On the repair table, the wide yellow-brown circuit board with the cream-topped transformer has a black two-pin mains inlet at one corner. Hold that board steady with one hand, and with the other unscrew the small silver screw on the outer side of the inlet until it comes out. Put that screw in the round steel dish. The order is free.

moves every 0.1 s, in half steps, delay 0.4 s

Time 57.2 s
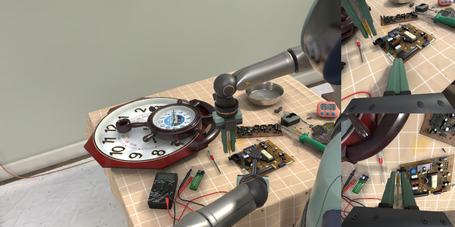C532 R528674457500600500600500492012e597602462 L540681435516556581598500480000e488625334

R503506499500504500500
R506504496
R503506497500494500500
R499510502499480497500
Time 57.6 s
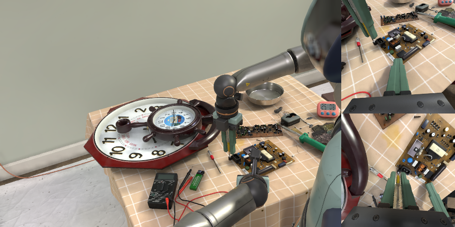C532 R528675457500600500575500433012e597602462 L541681435516556581598500480000e488624334

R499508502499442497500
R499508502500402500500
R497508501500382500500e497496501 Le501502503
R497508501498376499500e496494501
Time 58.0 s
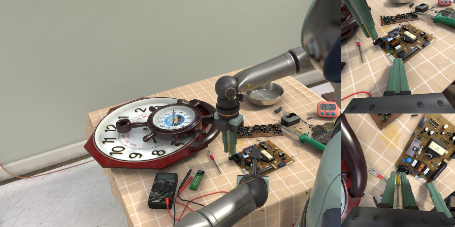C532 R528676457499600501576501435012e597602462 L540681435516556581598500480000e488624334

R497508501498376499500e497498501
R498508499499376502500
R498508499499376502500
R500508500500376500500
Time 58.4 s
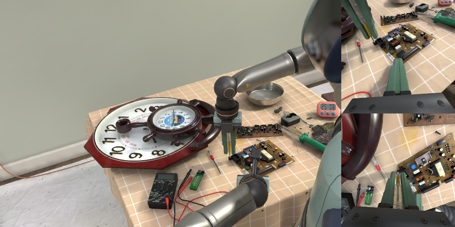C532 R527676457500600500600500499012e596601462 L541681435516556581598500480000e488625334

R500508500500374500500
R500508500498376499500e497496501 Le501498503
R500508500498376499500
R500508500500376500500
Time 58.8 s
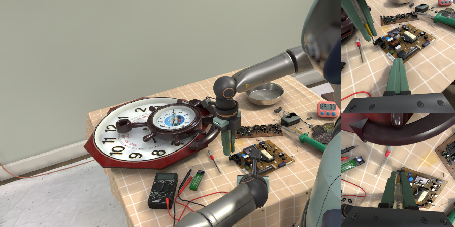C532 R527676457500600500563500578012e596602462 L540681435516556581598500480000e488625334

R502508501500376500500
R502508501500384500500
R502508501500426500500
R502508501500472500500
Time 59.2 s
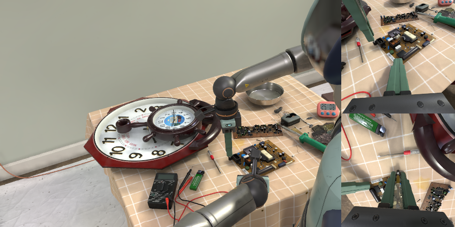C532 R527676457500600500478500598012e596601462 L540681435516556581598500480000e488625334

hold
hold
R501498503500502500500
R501490503500516500500
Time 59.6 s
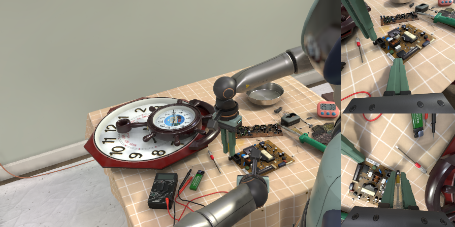C532 R527676456500600500424500565012e596602462 L540681435516556581598500480000e488625334

R499490502500556500500e501494498
R497496501500596500500e496494499
R499500504500616500500
R499502502500618500500
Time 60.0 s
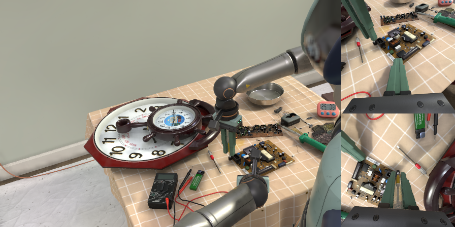C532 R527675457500600500425500566012e597602462 L541681435516556581598500480000e488625334

R501502503500618500500
R501502503501618498500e498496499 Le501498503
R499500502500620500500
R499500502500620500500
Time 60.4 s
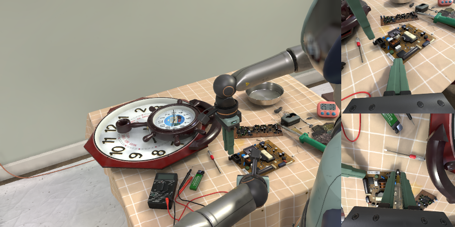C532 R527674457500600500487500599012e597601462 L541681435516556581598500480000e488624334

R502502501500620500500
R502500501500620500500
R502500501501620498500e500498500
R502502501501620498500
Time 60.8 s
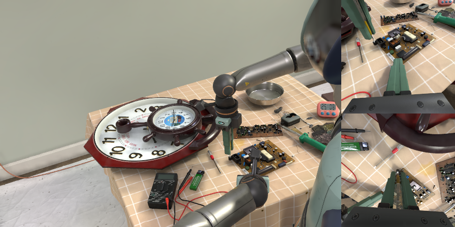C532 R527674457500600500569500573012e597601462 L540681435516556581598500480000e488624334

R500504500500618500500
R498506499500612500500
R500508500500570500500
R502508501500524500500
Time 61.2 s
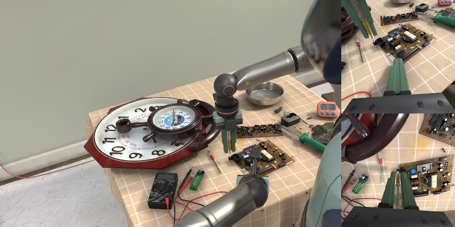C532 R528674457500600500600500491012e597601462 L540681435516556581598500481000e488624334

R505506498
R506504496
R503506499501494498500
R499508502499482497500e493494502 Le501502503
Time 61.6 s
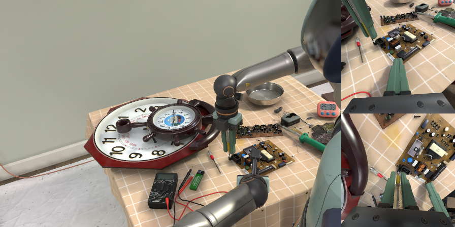C532 R528675457500600500575500433012e597602462 L540681435516556581598500480000e488624334

R499508502498442499500e494494500
R499508502500400500500e497498501
R499508502500380500500
R497508501500378500500
